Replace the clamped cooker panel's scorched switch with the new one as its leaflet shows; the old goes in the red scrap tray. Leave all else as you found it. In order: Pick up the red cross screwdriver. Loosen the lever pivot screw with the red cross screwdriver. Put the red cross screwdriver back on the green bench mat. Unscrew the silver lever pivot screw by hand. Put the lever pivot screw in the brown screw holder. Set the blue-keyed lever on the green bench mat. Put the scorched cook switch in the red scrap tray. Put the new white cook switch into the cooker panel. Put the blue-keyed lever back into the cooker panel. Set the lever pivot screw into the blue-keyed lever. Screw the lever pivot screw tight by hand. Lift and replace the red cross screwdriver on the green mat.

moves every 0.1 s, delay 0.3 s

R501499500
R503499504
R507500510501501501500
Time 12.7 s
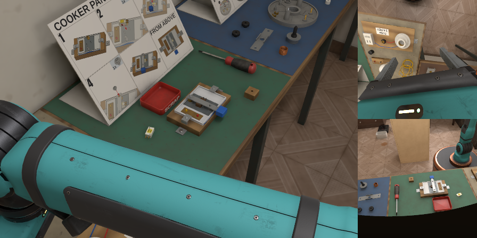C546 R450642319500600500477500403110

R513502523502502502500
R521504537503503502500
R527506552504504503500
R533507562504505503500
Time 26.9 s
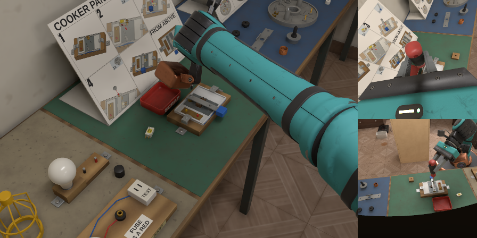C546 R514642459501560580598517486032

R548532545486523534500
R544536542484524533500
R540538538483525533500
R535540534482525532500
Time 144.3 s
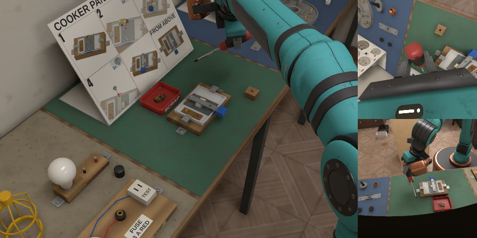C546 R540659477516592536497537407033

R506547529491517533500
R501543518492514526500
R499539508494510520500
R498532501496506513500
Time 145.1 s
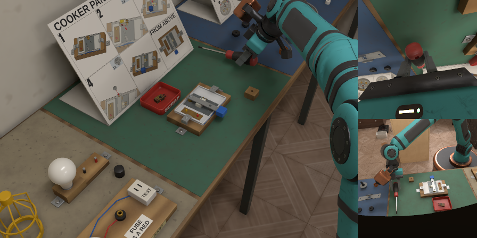C546 R547691496461588527445502416033

hold
hold
hold
R501498499500500500523
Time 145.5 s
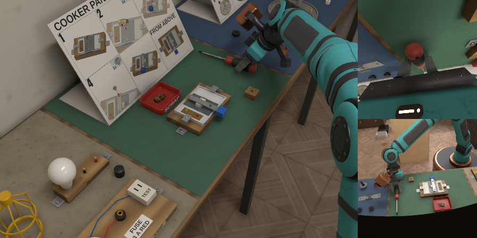C546 R547695496459587527444499417033

hold
hold
R500499499
hold
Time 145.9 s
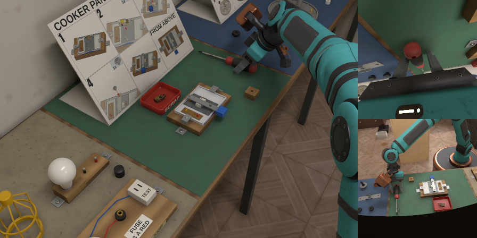C546 R547695496459587527444499417056

hold
R501494499
R501488499
R503477499501500498500
R504467498502501494511
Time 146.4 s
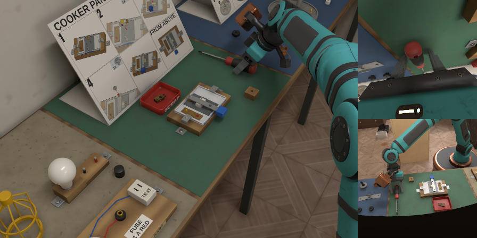C546 R547695496459587527444499417056

R509455497504502488500
R513447495505504482514
R517446494506505478500
R518448494507505476500
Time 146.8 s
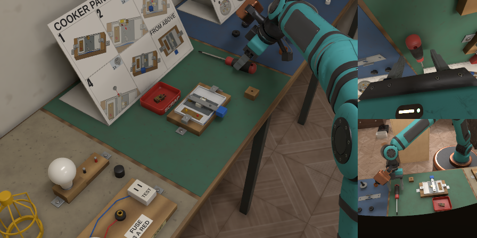C546 R548686496464589529444504417067

R515460495506504479500
R511470496505503484500
R507484497503502491500
R503492498
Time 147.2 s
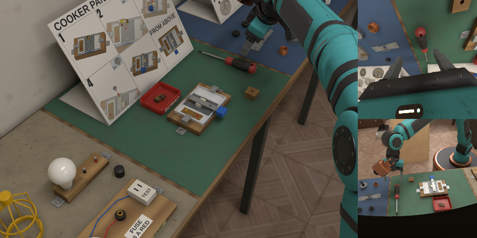C546 R553669494489593536443524421080

hold
R501498499
hold
hold
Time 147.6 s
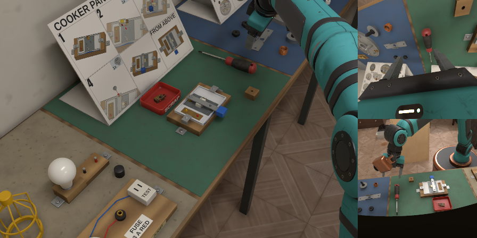C546 R555666494497592538444530423080

hold
hold
hold
hold
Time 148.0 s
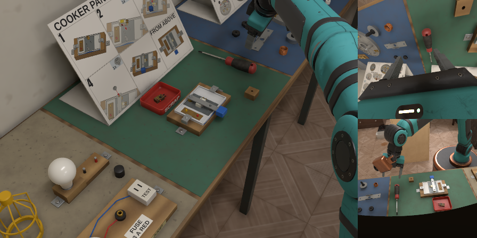C546 R555666494497592538444530423080

hold
hold
hold
hold
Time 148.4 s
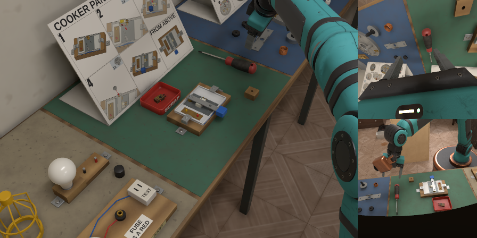C546 R555666494497592538444530423080

done
